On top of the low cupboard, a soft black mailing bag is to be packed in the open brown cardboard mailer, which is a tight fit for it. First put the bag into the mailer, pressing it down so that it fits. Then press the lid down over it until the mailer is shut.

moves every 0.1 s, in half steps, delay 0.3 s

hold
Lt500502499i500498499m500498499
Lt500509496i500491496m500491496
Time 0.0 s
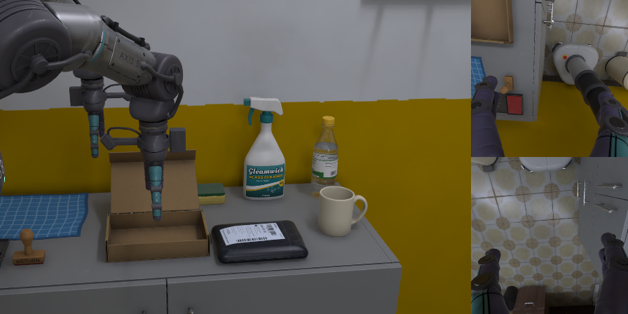C521 R475589450500600500484500599083t500450596i508549597m492549597e448526406 L442591509500600500516500401083t500550596i508451597m492451597e416514473

Lt500517489i500483489m500483489
Lt500519485i500480485m500480485
Lt500515487i500484487m500484487
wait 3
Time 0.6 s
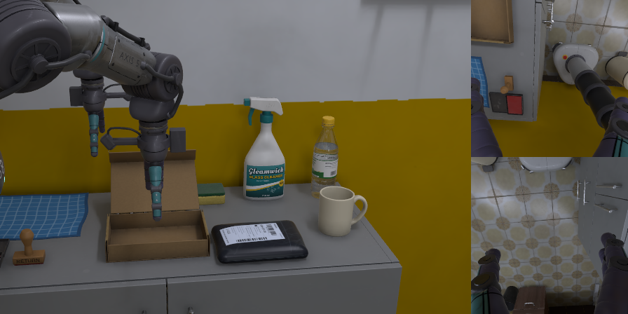C521 R475589450500600500484500599083t500450596i508549597m492549597e448526406 L442591509500600500516500401083t500567585i508433586m492433586e416514473

L501500502
L513500509500500496500
L527502521502500490500
L543504533504500485500
L559504544504500480500
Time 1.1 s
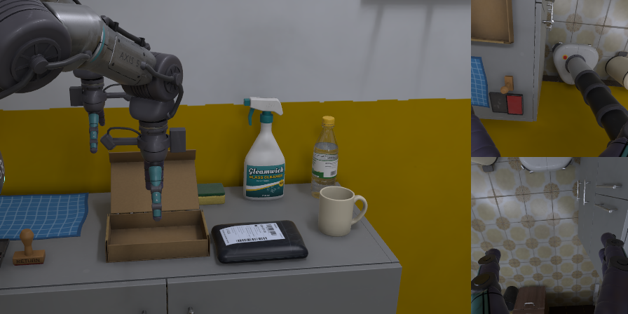C521 R475589450500600500484500599083t500450596i508549597m492549597e448526406 L442591510500600500516500401083t500573579i508428581m492428581e417514474

L569506550505500476500
L576506556506500475500
L576506558506500475500
L576506558507500473500
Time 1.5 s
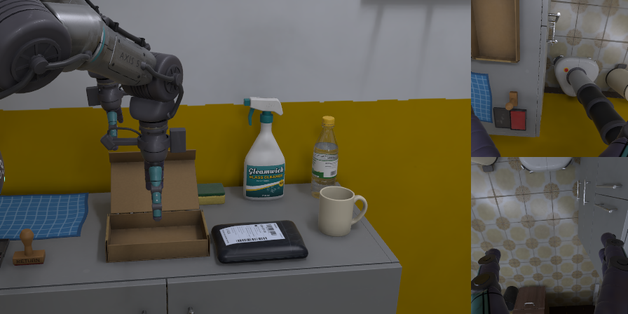C521 R475589450500600500484500599083t500450596i508549597m492549597e448526406 L453592518513599503516501401083t500573579i508428581m492428581e421515484

L576506556507500473500
L576506556506502473500
L578506557506502473500
L576506558506500473500
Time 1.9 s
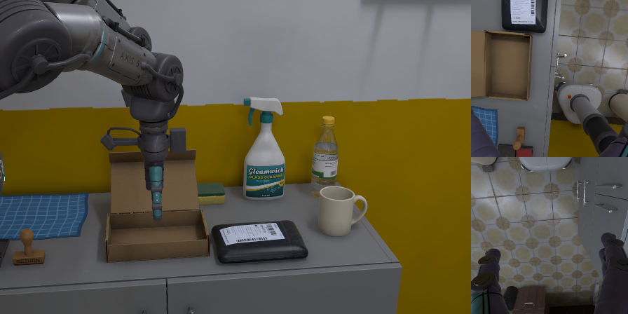C521 R475589450500600500484500599083t500450596i508549597m492549597e448526406 L471593531532594508516503401083t500573579i508428581m492428581e426521497

L576506556506500473500
L575506554506500473500
L566506549507500477500
L556504543506500480500
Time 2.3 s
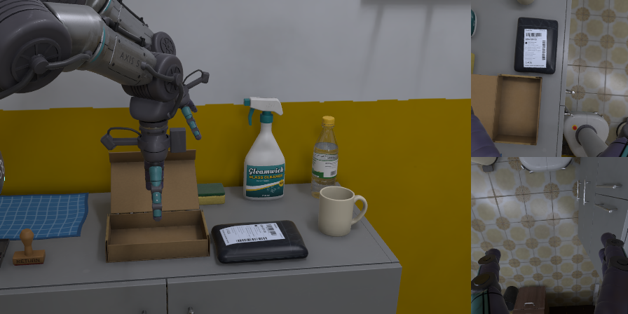C521 R475589450500600500484500599083t500450596i508549597m492549597e448526406 L488595544550586511516503401083t500573579i508428581m492428581e431531509

L540502530502500486500
L523502518502500490500
L512500508
hold
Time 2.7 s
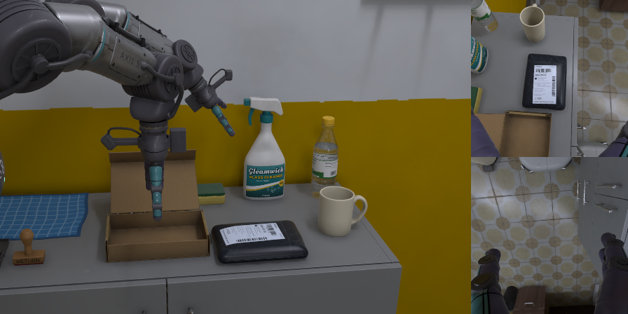C521 R475589450500600500484500599083t500450596i508549597m492549597e448526406 L502596554563576514516505401083t500573579i508428581m492428581e436543516

hold
hold
hold
hold
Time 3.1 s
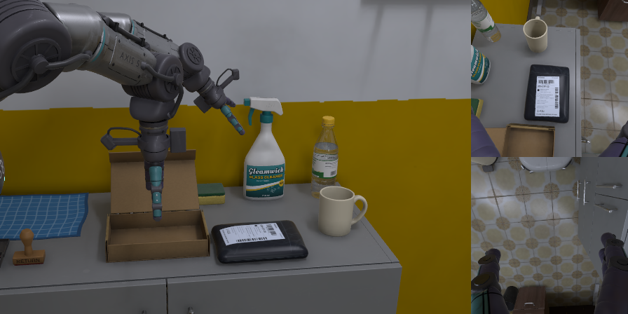C521 R475589450500600500484500599083t500450596i508549597m492549597e448526406 L504596556565574515516505401083t500573579i508428581m492428581e436544516

R500504500 L499504498
R500514500e500514500 L500514500e503516497
R497526499e499528498 L500526500e503530497
R497534499e499538498 L500534500e499536498
R500540500e500540500 L499542498e500540500
R500550500e502544504 L500550500e501544502
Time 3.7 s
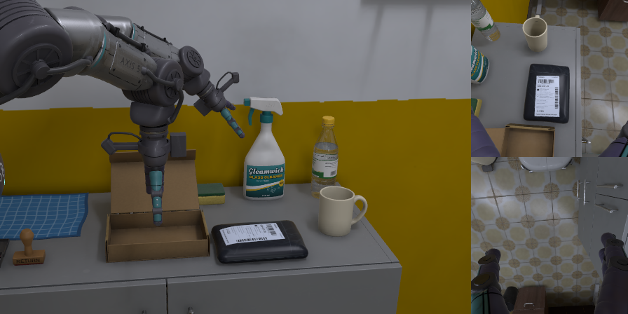C521 R475593450500600500484500599083t500450596i508549597m492549597e448529406 L504600556565574515516505402083t500573579i508428581m492428581e437548516

R500550500e501542502 L500548500e501544502
R500542500e500540500 L498542501e500540500
R499538498e500540500 L497538499e500540500
R499540498e499542498 L499540498e500542500
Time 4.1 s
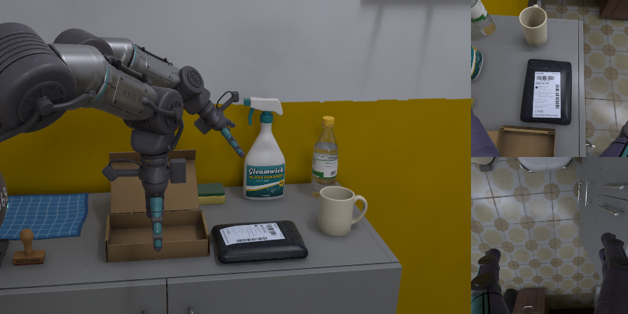C521 R475603450500600500484500599083t500450596i508549597m492549597e448539406 L505610556565574515516505402083t500573579i508428581m492428581e437557516

R500540500e500542500 L500540500e500544500
R500540500e500542500 L500542500e500542500
R500542500e500542500 L500542500e500542500
R500540500e500540500 L500538500e500540500
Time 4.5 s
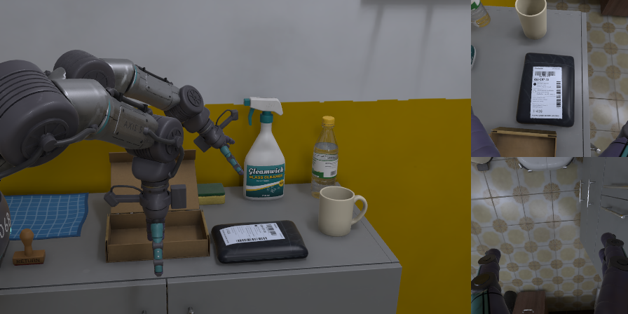C521 R475612450500600500484500599083t500450596i508549597m492549597e448548406 L504619556565574515516505401083t500573579i508428581m492428581e437567516

R498538501e500540500 L500538500e500540500
R498540501e500540500 L498540501e500540500
R499538498e499540498 L498538501e500538500
R499538498e500540500 L499538498e500540500
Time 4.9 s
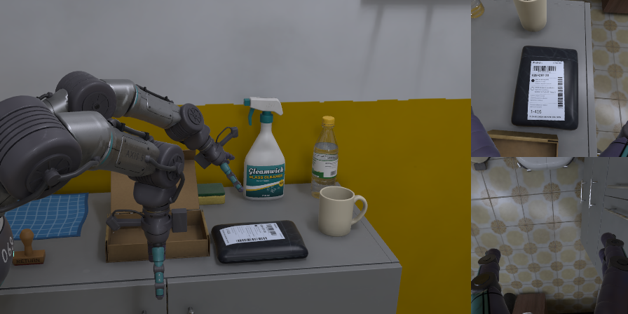C521 R475621450500600500484500599083t500450596i508549597m492549597e448557406 L505628556565574515516505401083t500573579i508428581m492428581e437576516

R500540500e500542500 L499540498e500542500
R500540500e500542500 L500540500e500542500
R500540500e500540500 L500540500e500542500
R500540500e500540500 L500540500e500542500
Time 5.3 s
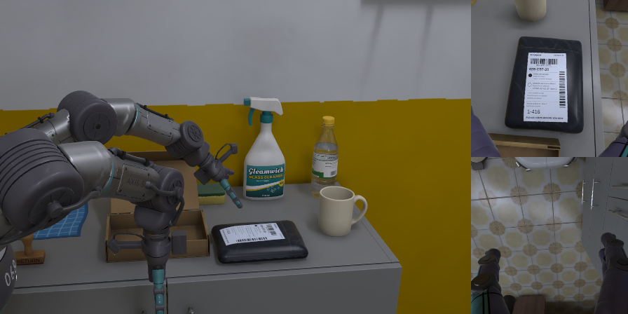C521 R475630450500600500484500599083t500450596i508549597m492549597e448566406 L504637556565574515516505401083t500573579i508428581m492428581e437585516

R500538500e500540500 L500538500e500540500
R500530500e497536499 L500530500e499534498
R499518498e497528497 L499518498e499526498
R497508499 L499508498
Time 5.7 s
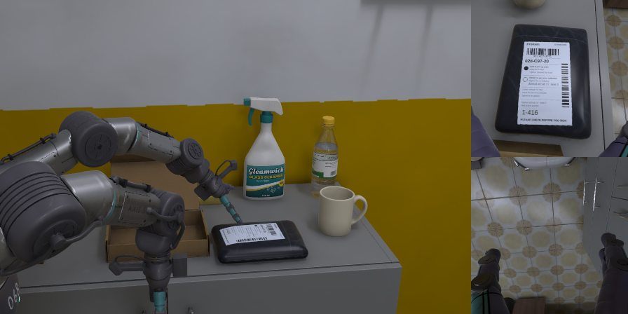C521 R475639450500600500484500599083t500450596i508549597m492549597e448575406 L504646556565574515516505401083t500573579i508428581m492428581e437594516

hold
L500500500
hold
hold
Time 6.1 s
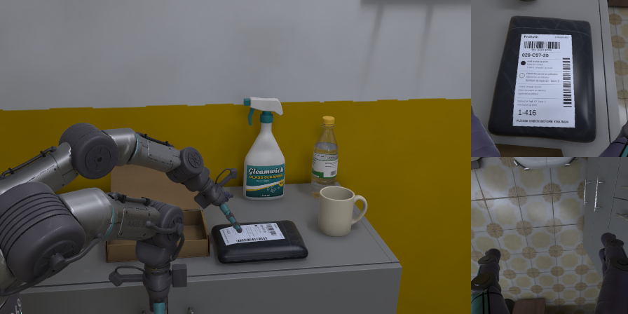C521 R475641450500600500484500599083t500450596i508549597m492549597e447579406 L504649556565574515516505402083t500573579i508428581m492428581e436597516

L505518502
L511538506
L517554508
L519560507
L514554507500502500500
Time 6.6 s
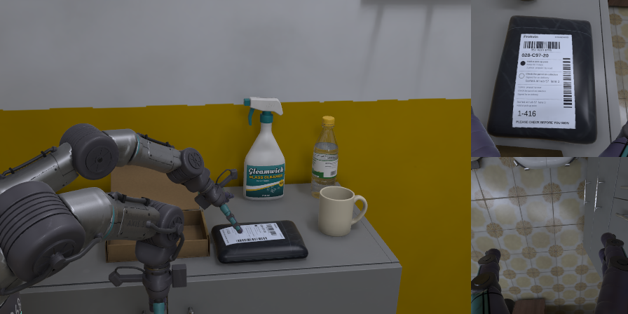C521 R475642450500600500484500599083t500450596i508549597m492549597e447579406 L505652556565574515516505401083t500573579i508428581m492428581e438601517

L506542504
R500500500 L503536501
L500532500
L500522500
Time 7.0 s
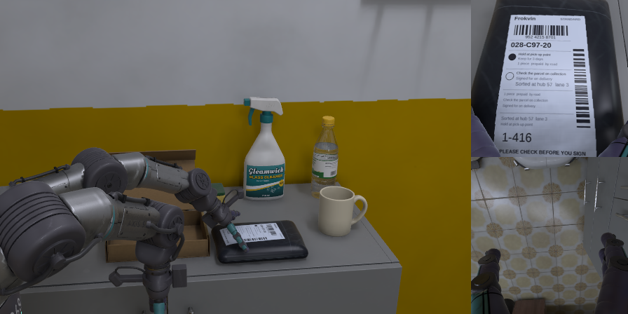C521 R475642450500600500484500599083t500450596i508549597m492549597e447579406 L509664558565574514515505401083t500573579i508428581m492428581e440614518

hold
hold
Li500499499
Lm500502502
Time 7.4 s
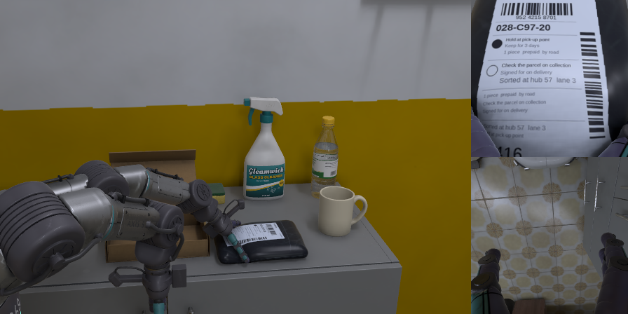C521 R475642450500600500484500599083t500450596i508549597m492549597e447579406 L509668558566574515515506401083t500573579i508428580m492426579e440617519

hold
Lt500499501i500501501m500503503
Lt500495504i500505504m500506506
Lt500492507i500508507m500510509
Lt500490508i500510507m500512510
Lt500489509i500510507m500511508
Lt500488510i500512508
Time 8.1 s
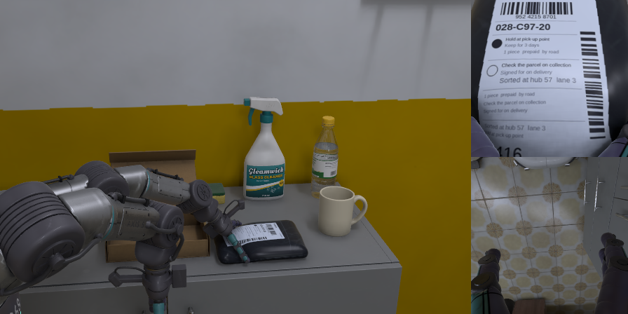C521 R474642450500600500484500599083t500450596i508549597m492549597e447579406 L509667558565574515515506401083t500569582i508432584m492428581e440617518

Li500512508m500501500
Lt500498501m500495495
Lt500504496i500512507
Li500512507
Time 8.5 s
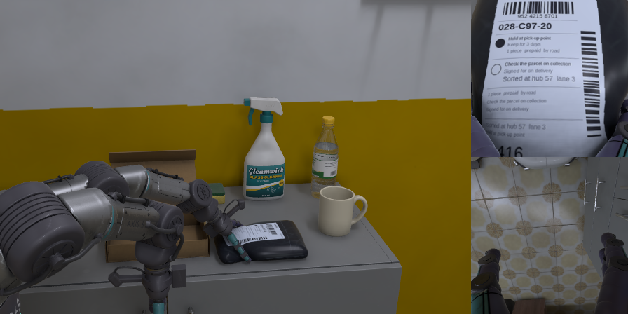C521 R474642450500600500484500599083t500450596i508549597m492549597e447579406 L509667558565574515515506401083t500563588i508437588m492434586e440617518

Lt500495504i500501500m500504503
Lt500482511i500508504m500512509
Lt500472515i500518509m500519513
Lt500469512i500522510m500521512
